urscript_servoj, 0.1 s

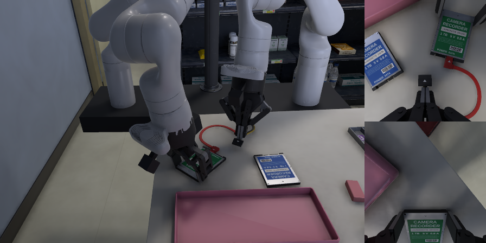R joints 54 61 64 84 -62 85 -23, 508 -66 21, -19 16 -97, -65 -76 0, 69. L joints 80 35 55 120 -50 35 33, 396 61 44, 20 -9 -98, -43 -90 -1, 0. Camera 983 -32 437, -84 -7 -53, -6 100 -5
servoj([0.9464, 1.0582, 1.1170, 1.4593, -1.0772, 1.4755, -0.3969]) # right
rq_move(49) # right
servoj([1.3877, 0.6076, 0.9551, 2.0967, -0.8646, 0.6057, 0.5704]) # left
rq_move(255) # left

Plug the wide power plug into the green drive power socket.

servoj([0.9445, 1.0586, 1.1160, 1.4575, -1.0770, 1.4778, -0.3973]) # right
rq_move(78) # right
servoj([1.2743, 0.6197, 0.8409, 2.0151, -0.8513, 0.6352, 0.7630]) # left
